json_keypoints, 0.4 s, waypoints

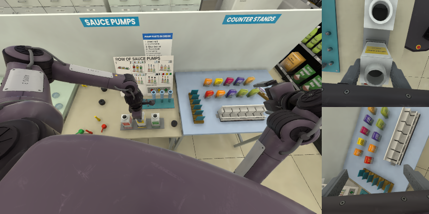R 494 -289 1192, 64 0 -77, -58 -65 -49, 110. L 378 244 913, 0 -1 -100, -94 -35 0, 53. Base. Camera 118 22 1578, 48 15 -87, 31 -95 0
{"right": {"points": [416.4, -288.9, 1283.6, 531.3, -246.4, 1223.4, 455.9, -331.3, 1160.1]}, "left": {"points": [378.0, 244.2, 1033.0, 343.7, 230.7, 913.1, 412.2, 256.4, 912.9]}, "base": [0.0, 0.0, 0.000]}

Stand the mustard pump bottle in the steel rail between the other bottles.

{"right": {"points": [416.8, -289.0, 1283.7, 531.5, -246.4, 1223.4, 456.1, -331.4, 1160.1]}, "left": {"points": [377.6, 244.0, 1008.9, 345.6, 231.8, 888.8, 410.4, 256.1, 889.0]}, "base": [0.1, 0.1, 0.000]}
